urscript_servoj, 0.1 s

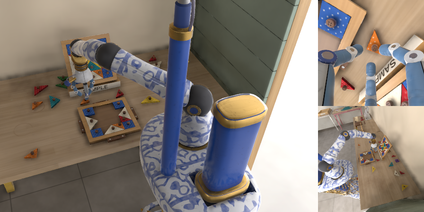R joints -52 69 -44 66 47 64 6, 566 298 55, -3 0 -100, 100 1 -3, 32, tips 0 -24 147, 21 12 146, -21 12 146. Torso joints 577. Base. Camera -702 492 1107, 68 -31 -67, -38 -92 4
servoj([-0.9116, 1.2024, -0.7732, 1.1515, 0.8253, 1.1145, 0.0966])
rq_move(198)
set_thumb([0.000, -0.024, 0.147])
set_index([0.021, 0.012, 0.146])
set_middle([-0.021, 0.012, 0.146])
set_torso([0.577])
set_base([0.000, 0.000, 0.0000])

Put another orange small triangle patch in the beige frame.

servoj([-0.8930, 1.2227, -0.7720, 1.1180, 0.8331, 1.1149, 0.1295])
rq_move(199)
set_thumb([0.000, -0.024, 0.146])
set_index([0.020, 0.012, 0.146])
set_middle([-0.021, 0.011, 0.146])
set_base([0.000, 0.000, -0.0001])
